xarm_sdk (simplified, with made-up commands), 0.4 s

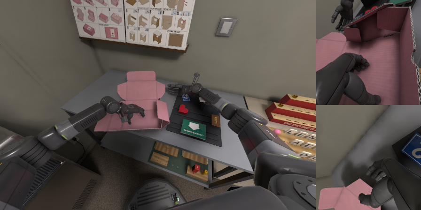R 708 -243 895, 47 88 -3, 60 -35 -72, 50, tips 15 14 124, 21 79 125, 4 79 125, -12 80 121, -27 82 109. L 513 31 817, 1 -1 -100, -44 90 -1, 80, tips 15 1 124, 21 -94 125, 4 -94 125, -13 -95 122, -27 -95 107. Base. Head -12 44. Camera 93 -17 1381, 67 -15 -73, -21 -98 1
right.set_servo_cartesian([708.3, -243.4, 894.8, -92.6, -44.2, -26.2])
right.set_gripper_position(440)
right.move_thumb(15.3, 14.5, 124.2)
right.move_index(20.9, 79.3, 125.2)
right.move_middle(3.8, 79.1, 125.0)
right.move_ring(-12.2, 79.9, 121.4)
right.move_little(-27.5, 81.9, 109.1)
left.set_servo_cartesian([513.1, 30.5, 816.6, -179.3, 0.3, -153.6])
left.set_gripper_position(705)
left.move_thumb(15.2, 0.6, 123.9)
left.move_index(21.2, -94.0, 125.2)
left.move_middle(4.3, -93.9, 125.0)
left.move_ring(-12.8, -94.9, 121.8)
left.move_little(-27.5, -95.3, 106.9)
base.move(0.0, 0.0, 0.0)
head.move(-11.9, 44.5)

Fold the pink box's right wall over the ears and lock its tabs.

right.set_servo_cartesian([722.0, -225.9, 885.4, -94.1, -45.7, -22.6])
right.set_gripper_position(444)
right.move_thumb(15.4, 14.2, 124.2)
right.move_index(20.9, 79.6, 125.1)
right.move_middle(3.9, 79.4, 124.9)
right.move_ring(-12.2, 79.7, 121.4)
right.move_little(-27.3, 81.9, 109.2)
left.set_servo_cartesian([511.5, 30.3, 812.3, -179.8, 0.0, -153.6])
left.set_gripper_position(724)
left.move_thumb(15.3, 0.7, 124.9)
left.move_index(21.2, -93.4, 125.1)
left.move_middle(3.5, -98.7, 126.0)
left.move_ring(-12.8, -95.1, 121.8)
left.move_little(-27.7, -95.8, 106.5)
base.move(0.2, 0.0, 0.0)
